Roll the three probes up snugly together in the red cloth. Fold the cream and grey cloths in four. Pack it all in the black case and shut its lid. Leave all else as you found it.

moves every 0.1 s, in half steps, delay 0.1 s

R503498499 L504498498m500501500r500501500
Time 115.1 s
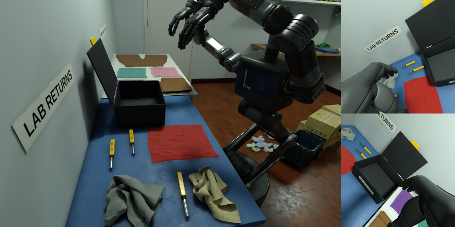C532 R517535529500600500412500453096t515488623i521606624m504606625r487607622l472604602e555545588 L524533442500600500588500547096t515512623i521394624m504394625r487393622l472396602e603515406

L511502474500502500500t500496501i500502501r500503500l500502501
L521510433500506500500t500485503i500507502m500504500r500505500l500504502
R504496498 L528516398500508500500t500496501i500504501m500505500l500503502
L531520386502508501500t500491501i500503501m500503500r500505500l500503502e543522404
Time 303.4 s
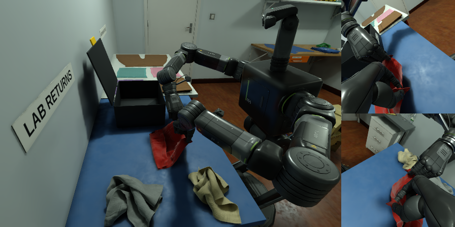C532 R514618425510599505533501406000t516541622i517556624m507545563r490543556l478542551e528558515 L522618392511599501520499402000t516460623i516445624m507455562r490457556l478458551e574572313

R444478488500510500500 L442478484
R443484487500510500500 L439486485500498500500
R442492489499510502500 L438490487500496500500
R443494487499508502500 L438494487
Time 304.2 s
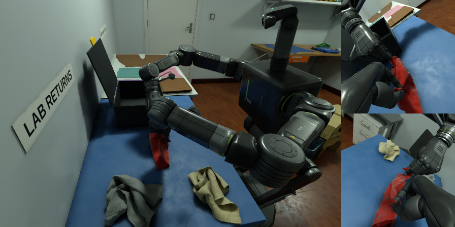C532 R492614420510599504522501402000t516541622i517556624m507545563r490543556l478542551e525559503 L499614387510599502523499403000t516460623i516445624m507455562r490457556l478458551e563572324

R454530491 L452528490499498502500
R461532491499504502500 L458530492
R467536492499504502500 L463534492e477512535
R469532493499506502500 L467534492499498502500
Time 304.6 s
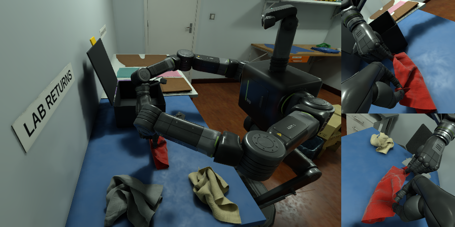C532 R482620418511599503518501402000t516541622i517556624m507545563r490543556l478542551e523565495 L489620384510599502525499403000t516460623i516445624m507455562r490457556l478458551e558575330

R479520497 L480522495
hold
hold
hold
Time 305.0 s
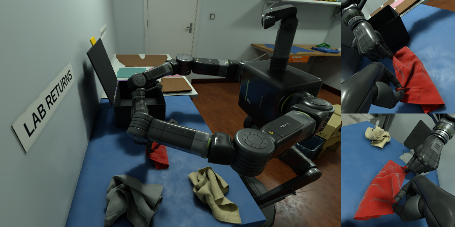C532 R477625417511599502515501401000t516541622i517556624m507545563r490543556l478542551e522568491 L484625383510599502525499403000t516460623i516445624m507455562r490457556l478458551e555576334

R503498502
hold
hold
L502498501
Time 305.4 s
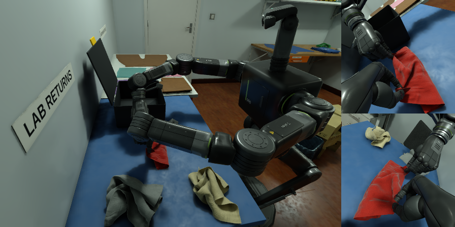C532 R477625417510599502515501401000t516541622i517556624m507545563r490543556l478542551e522568491 L484625383510600502525499403000t516460623i516445624m507455562r490457556l478458551e555576334

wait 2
R498500503 L500500496
R492504505501500503500 L497504489
R490506508 L496506484499500502500
R490506506 L493506484
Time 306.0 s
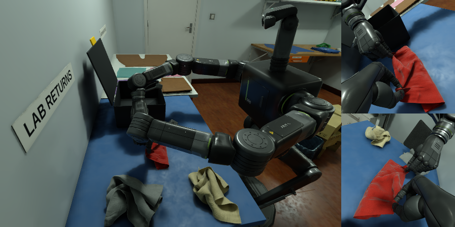C532 R477625418510599503515501401000t516541622i517556624m507545563r490543556l478542551e522569491 L483625382510600502525499403000t516460623i516445624m507455562r490457556l478458551e555577334

R488510505 L491510488
R486518501 L488518493
R486524501 L487524495
R487524499 L484524495
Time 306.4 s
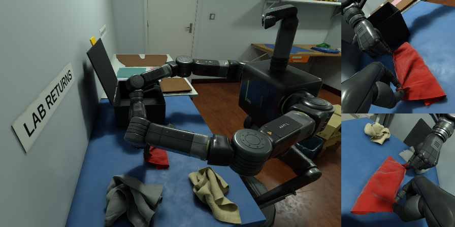C532 R474628418509600503515501401000t516541622i517556624m507545563r490543556l478542551e522571488 L481628379509600501525499403000t516460623i516445624m507455562r490457556l478458551e555578336

R489520498 L488520497499500502500
R493518500 L492518498
R496518500 L496516500
R496518500499500502500 L496518500
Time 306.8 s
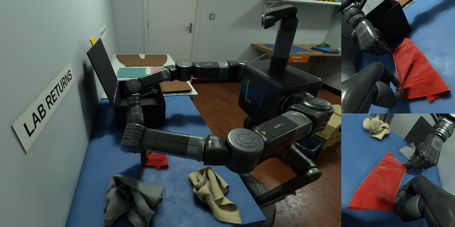C532 R471633418509600503515501401000t516541622i517556624m507545563r490543556l478542551e522574484 L478633378509600501525499403000t516460623i516445624m507455562r490457556l478458551e553580339

R496518500 L496518500
R496516500 L496516500
L498508499
R502502501
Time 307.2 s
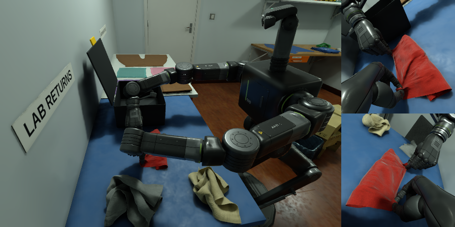C532 R469637418509600502515501401000t516541622i517556624m507545563r490543556l478542551e522577481 L477637378509600501525499403000t516460623i516445624m507455562r490457556l478458551e552582342

hold
hold
L502498501
hold
hold
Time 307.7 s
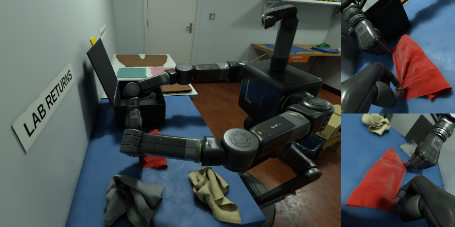C532 R469637417509600502515501401000t516541622i517556624m507545563r490543556l478542551e523578480 L477637378508600501525499403000t516460623i516445624m507455562r490457556l478458551e551582342

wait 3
L503496502
hold
hold
L504498500
hold
hold
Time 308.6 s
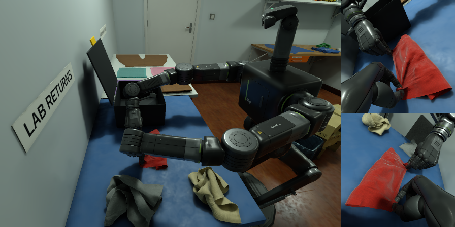C532 R469637417509600502515501401000t516541622i517556624m507545563r490543556l478542551e523578480 L477637378508600501525499403000t516460623i516445624m507455562r490457556l478458551e552582342

L502498501
Rt501510496i501490496m500500501r500500501 Lt501489496i502510496m500500501r500500501
Rt500502499i500496499m500500502r500500503l501499503 L502498501t500496499i501504499m500502503r500501504l501502502
R503500499t500492501i499505501m499500506r500498508l501497505 L502500501t499507501i499494501m500502506r500502508l501503505
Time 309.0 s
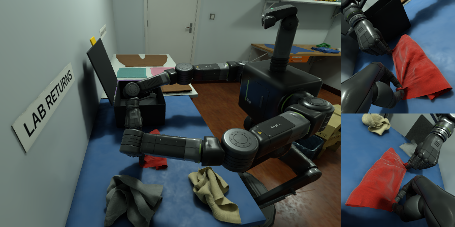C532 R469637417509600502515501401000t515541622i517556624m507545563r490542556l478542551e523578480 L477637378508600501525499403000t516460623i517445624m507455563r490457556l478458551e552583342

Rt500488502i499508502m499499506r500499506l500498504 Lt499511501i498491501m499501510r500501505l501502507
Rt499488502i498509501r500499503 L502498501t499511501i498490501l500501506
Rt500494501m500500503r500500502l500500502 Lt500506501i499495501r500500502l500500503
Ri500502500m500500502 Lm500500502l500500502
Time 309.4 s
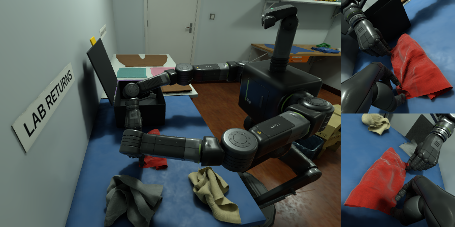C532 R469638417509600502515501401009t515530624i515563625m506544570r490541563l478539556e523578480 L477638378508600501525499403009t515470624i515436625m506457573r490459562l479461558e551583343

Rm500500502r500500502 Lm500500501r500500502
Rt500497500i500503500m500500502r500500502l501500502 L502498501t500503500i500497500r500500502
R502498501m500500502
Rm500500502r500499501 Lr500501501
Rl500500501
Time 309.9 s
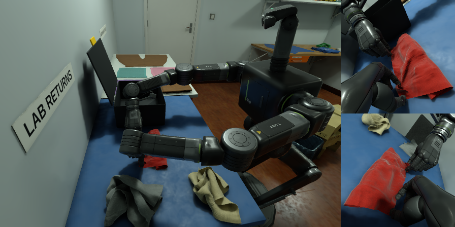C532 R469638417509600502515501401013t515527624i515566625m506544573r490541566l479539559e523578480 L476637378508600501525499403013t515473624i515434626m506457574r490459565l479461560e551583343

R503494502t500499500i500501500 L502494501i500499500
R502484501 L503486499
R502476501t500498500i500502500 L501476498t501502500i500498500
R500474500 L502472497
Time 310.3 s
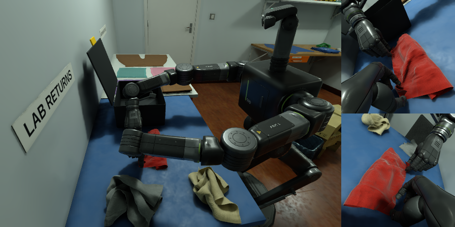C532 R469637417509600502515501401015t515526624i516567625m506544574r490540566l479539560e523578479 L476637378508600501525499403014t515474624i515433626m506457574r490460566l479461560e551582343

R505468503502504501500t500497500i499503500e498476508 L505470499499494502500t500503500i499497500
R511456504500510504500t500498500 L515468502498482503500i500498500e523480453
R520444510499514506500t500497500i499503500 L523464504499470506500t500502500i500497500e536476431
R524442510499516506500t500498500i500502500 L526462506499466506500
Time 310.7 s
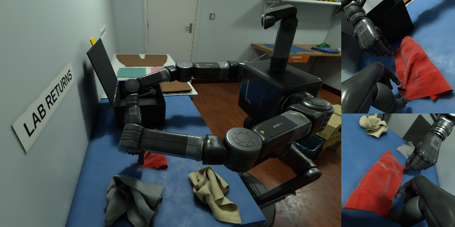C532 R469631417508600503513502401019t515523624i515570625m506544574r490540566l479539560e522573483 L477632378507600501530498405019t515477624i515430626m506457574r490460566l479461560e553580339

R523444509499516506500t500498500i500502500 L526462506499466506500t500503500i500498500
R521444508499516506500 L524462507499468506500t500502500
R521444508499516506500t500498500i500502500 L524464507499466506500t500503500i500498500
R521444508499516506500 L525462508499466506500
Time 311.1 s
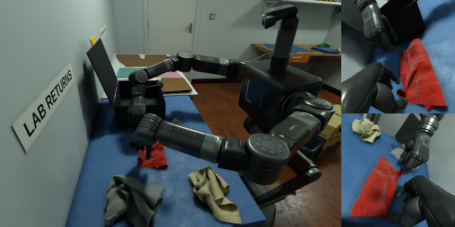C532 R472622419504600501503501400022t515522624i515572625m506544574r490540566l479539560e523564496 L481625378503600501548499413022t515479624i515428626m506457574r490460566l479461560e561574326

R521448512499518506500e514454539 L527468509498466503500t500504500i500496500
R517452522499518502500e515456537 L526478511499464502500e521464480
R513456529500520500500 L525488513500462500500t500504500i499496500
R511460532500520500500 L525492513500462500500t500503500
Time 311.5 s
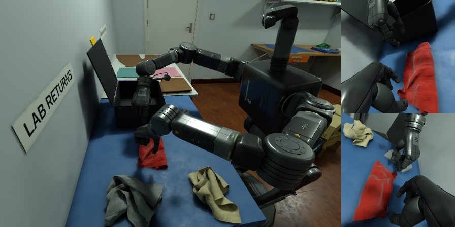C532 R476610421500600500490500401024t515520624i515574625m506544574r490540566l479539560e526555504 L486619380500600500569500428027t515482624i515424626m506457574r490460566l479461560e567568320

R511460532500520500500 L525492513500462500500t500504500i500496500
R513460533500518500500 L526492511500460500500t500504500i500496500
R513460533500518500500 L525490513500460500500t500504500i500496500
R511460532500518500500 L525490513500460500500t500504500i500496500e503472502
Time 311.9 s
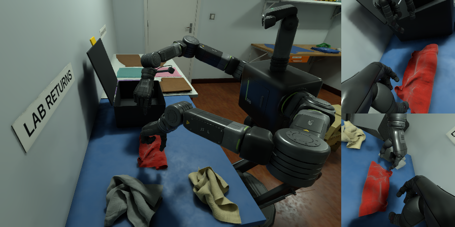C532 R478603427500600500477500403024t515520624i515574625m506544574r490540566l479539560e529548512 L490618382500600499586500448034t515487624i515419626m506457574r490460566l479461560e570562318

R510464541500518500500e525472536 L521492512500466500500
R512474558500516500500e530478548 L512494514500472500500
R513484575500514500500e533488559 L505498515501478498500
R512488582500512500500e535496563 L502498515500480500500
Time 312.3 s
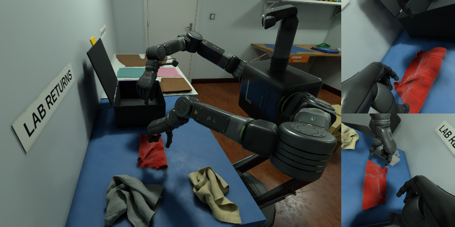C532 R480596435500600500465500406024t515520624i515574625m506544574r490540566l479539560e535543520 L494617384500600499595500469039t515490624i515416626m506457574r490460566l479461560e570558318

R512490582500512500500e538500562 L503500514500480500500
R513490580501512498500 L503498514500480500500
R513488580501512498500 L502496513500482500500
R513486580500512500500 L502496513500482500500
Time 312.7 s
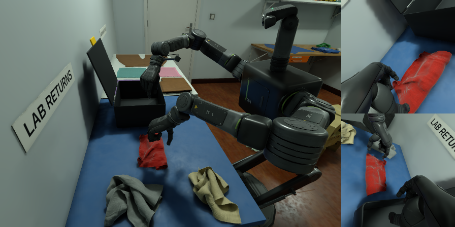C532 R482595451500600500457500410024t515520624i515574625m506544574r490540566l479539560e542543532 L494617387500600500598500483040t515490624i515416626m506457574r490460566l479461560e567557321

R512490563500510500500 L503498511500486500500
R507494535
hold
hold
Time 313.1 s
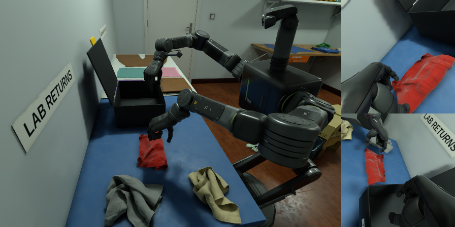C532 R484593464500600499451500413024t515520624i515574625m506544574r490540566l479539560e548545541 L494617390500600500600500492040t515490624i515416626m506457574r490460566l479461560e565556324

hold
hold
hold
Lt500501500i500499500m500500501
Lt500505501i501494501m500499512r500501505l500500501
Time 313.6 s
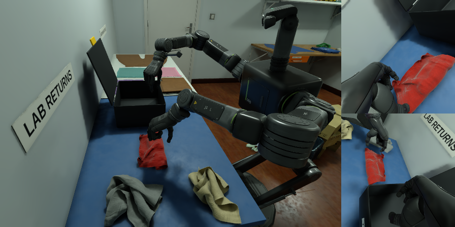C532 R484593463501600500452500412024t515520624i515574625m506544574r490540566l479539560e548545541 L494617389500600500600500492040t515491624i515416626m506457574r490460566l479461560e565556324

Lt500513500i503486500m499491531r499498527l501503513
Lt500518499i505483499m498463546r496472550l499491537
Lt501516498i505487498m498441536r496439547l494458546
Li503493498m499449516r498441526l491438528
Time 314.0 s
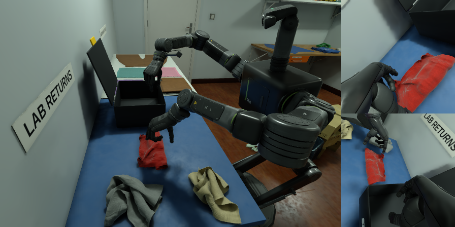C532 R484593463501600500452500412024t515520624i515574625m506544574r490540566l479539560e548545541 L494617389500600500600500492075t515507624i519399625m504435618r488447609l479460589e565556324

Lm500472502r501467505l495450505
Lm500491499r501486498l499474493
Lr500492499l500489495
L499506509500494500500t500498501i500498500m500501500r500496499l500496498
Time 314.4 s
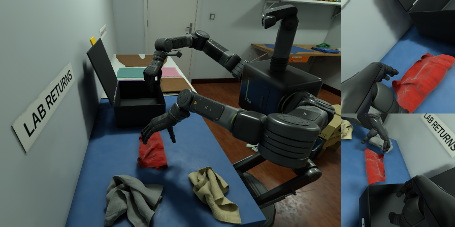C532 R484593463501600500452500412024t515520624i515574625m506544574r490540566l479539560e548545541 L494617389500600500600500492096t515512623i521399626m504394625r487397622l472400604e565556324

L495520527500484500500t500492502i500501500m500503500
L491532546500476500500t499500500i500498499m500501500r500503500l500502501
L490538552500474500500t500494502i500503501m500504500
L490536552500474500500t500499500i500501500m500503500r500502500l500499500
